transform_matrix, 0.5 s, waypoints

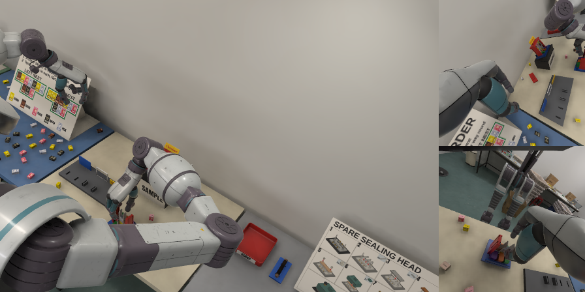R 466 -21 101, -5 0 -100, -98 21 5, 20, tips 22 30 153, 23 86 155, 9 54 93. L 619 355 319, 0 0 -100, -76 65 0, 16, tips 22 -32 153, 23 -84 155, 9 -54 93. Base. Camera -224 -643 1274, 69 30 -66, 53 -83 17
right matrix: -0.211 -0.976 -0.047 0.466 -0.977 0.211 0.004 -0.021 0.006 0.047 -0.999 0.101; gripper: 0.020; thumb: 0.022 0.030 0.153; index: 0.023 0.086 0.155; middle: 0.009 0.054 0.093
left matrix: -0.646 -0.764 -0.004 0.619 -0.764 0.646 -0.002 0.355 0.004 0.002 -1.000 0.319; gripper: 0.016; thumb: 0.022 -0.032 0.153; index: 0.023 -0.084 0.155; middle: 0.009 -0.054 0.093
base: 0.000 0.000 0.000

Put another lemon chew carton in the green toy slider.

right matrix: -0.399 -0.916 -0.046 0.463 -0.917 0.399 0.027 0.032 -0.007 0.053 -0.999 0.147; middle: 0.009 0.054 0.092
left matrix: -0.646 -0.764 -0.004 0.619 -0.764 0.646 -0.001 0.355 0.004 0.002 -1.000 0.319; middle: 0.009 -0.055 0.092
